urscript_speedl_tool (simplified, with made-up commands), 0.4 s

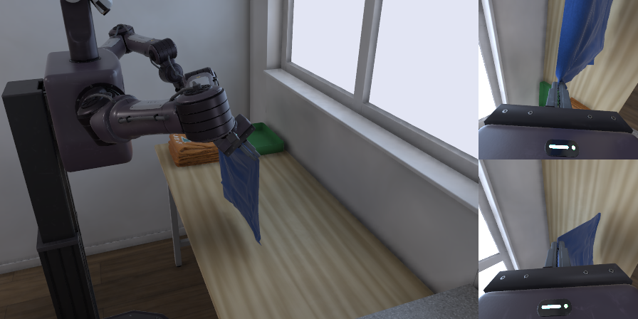R 37 530 1072, 59 76 25, -71 65 -29, 2. L -112 530 1433, 60 77 24, -71 64 -30, 2. Base. Camera 892, -1 45 89, 100 1 0

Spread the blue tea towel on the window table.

right: speedl(in_tool([-0.001, -0.003, 0.004, 0.00, 0.00, 0.00]), a=5)
right: rq_move(252)
left: speedl(in_tool([0.000, -0.003, 0.005, 0.00, 0.00, 0.00]), a=5)
left: rq_move(254)
set_base([-0.003, 0.000, 0.000])
